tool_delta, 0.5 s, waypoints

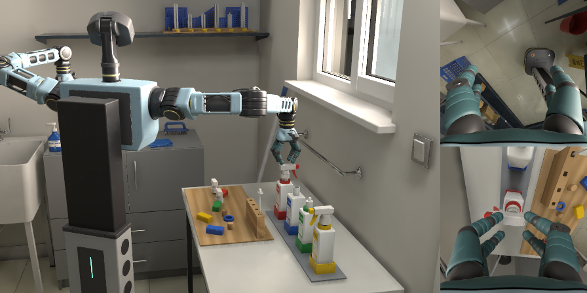R 259 583 1804, 0 100 0, -95 0 -31, 32, tips 19 -24 131, 19 24 131, -19 24 131, -19 -24 131. L -688 404 2081, 0 100 0, 95 0 -31, 112, tips 19 66 131, 19 -66 131, -19 -66 131, -19 66 131. Base. Camera 840, 0 28 96, 100 0 0

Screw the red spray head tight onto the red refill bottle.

R500499504501500363499i500500500m500500500r500500500 L500500500500500500500
